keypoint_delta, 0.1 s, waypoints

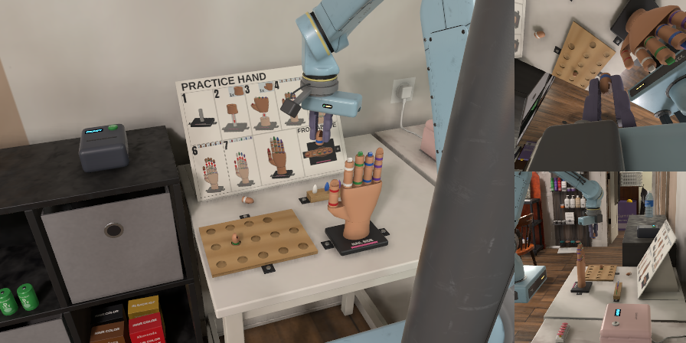R 105 368 755, -1 100 1, 90 1 -45, 14. Base. Camera 608, -2 51 86, 100 3 0

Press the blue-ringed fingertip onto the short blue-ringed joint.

R528487493509499501495499497 B500501500
